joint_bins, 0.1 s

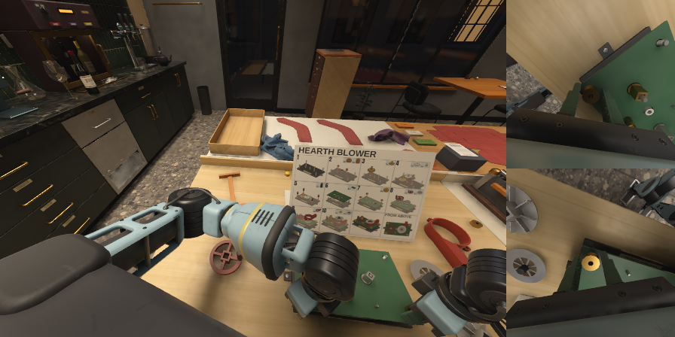R joints 103 64 -96 127 -105 80 -163, 384 -281 68, 0 -1 -100, -73 68 -1, 34. L joints 86 6 -83 111 64 -103 154, 324 -47 67, 0 0 -100, 80 -59 0, 34. Torso joints 423. Base. Camera 184 30 560, 71 27 -65, 36 -93 0

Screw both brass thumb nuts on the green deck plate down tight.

128 128 128 128 128 128 128 40 128 128 128 128 128 128 128 40 128 128 128 128
